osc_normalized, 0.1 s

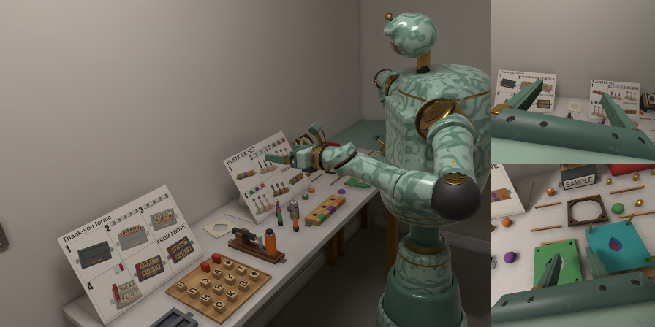R 121 -513 62, 65 -34 -68, -46 -89 0, 46. L 466 193 434, 79 -60 -7, -61 -79 -11, 110. Base. Camera 393 1269 837, 16 -92 -37, -98 -12 -12

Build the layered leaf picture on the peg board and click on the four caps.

[0.004, 0.018, -0.010, 0.001, 0.003, 0.008, 0.16, 0.000, 0.000, 0.000, 0.000, 0.000, 0.000, -1.00, 0.000, 0.000, 0.000]
